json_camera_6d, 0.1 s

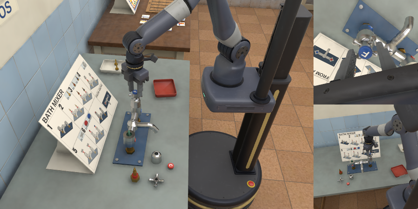R -88 -54 1154, -3 75 66, 72 48 -51, 40. Base. Camera 1732, 2 -75 -66
{"arm": {"position": [-0.088, -0.054, 1.154], "rotation": [0.695, -0.463, 0.550, 0.718, 0.478, -0.505], "gripper": 0.040}, "base": [0.000, 0.000, 0.000]}

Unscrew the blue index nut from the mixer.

{"arm": {"position": [-0.088, -0.055, 1.154], "rotation": [0.695, -0.462, 0.551, 0.718, 0.472, -0.511], "gripper": 0.000}, "base": [0.000, 0.000, 0.000]}
